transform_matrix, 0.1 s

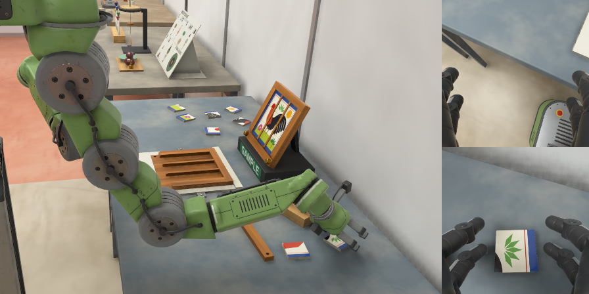R 692 -264 831, 68 19 -71, 27 -96 0, 69, tips 18 -43 146, 18 43 145, -18 43 146, -18 -43 146. L 164 419 883, 52 21 -83, 31 -95 -5, 126, tips 18 74 147, 18 -74 147, -18 -74 147, -18 74 147. Base. Camera -6 -993 1510, 38 81 -44, 92 -40 7
right matrix: 0.683 0.266 0.680 0.692 0.190 -0.964 0.186 -0.264 0.705 0.002 -0.709 0.831; gripper: 0.069; thumb: 0.018 -0.043 0.146; index: 0.018 0.043 0.145; middle: -0.018 0.043 0.146; ring: -0.018 -0.043 0.146
left matrix: 0.796 0.307 0.522 0.164 0.230 -0.951 0.209 0.419 0.560 -0.047 -0.827 0.883; gripper: 0.126; thumb: 0.018 0.074 0.147; index: 0.018 -0.074 0.147; middle: -0.018 -0.074 0.147; ring: -0.018 0.074 0.147
base: 0.000 0.000 0.000

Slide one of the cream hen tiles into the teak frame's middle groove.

right matrix: 0.683 0.268 0.680 0.692 0.189 -0.963 0.190 -0.264 0.706 -0.001 -0.709 0.818; gripper: 0.070
left matrix: 0.795 0.307 0.523 0.164 0.230 -0.951 0.209 0.419 0.561 -0.046 -0.827 0.883
